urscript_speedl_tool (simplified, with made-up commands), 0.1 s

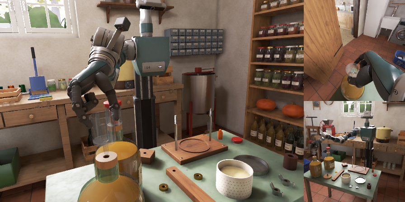R -107 125 383, 38 82 -43, -74 0 -67, 27, tips 16 18 124, 16 75 125, 6 46 63, -10 43 56, -22 42 51. Base. Camera 455, -1 24 97, 100 4 0

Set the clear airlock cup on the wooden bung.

speedl(in_tool([-0.020, -0.002, 0.021, 0.00, 0.00, 0.00]), a=5)
rq_move(224)
set_thumb([0.000, 0.000, 0.000])
set_index([0.000, 0.000, 0.000])
set_middle([0.000, 0.000, 0.000])
set_ring([0.000, 0.000, 0.000])
set_little([0.000, 0.000, 0.000])
set_base([0.000, 0.000, 0.00])
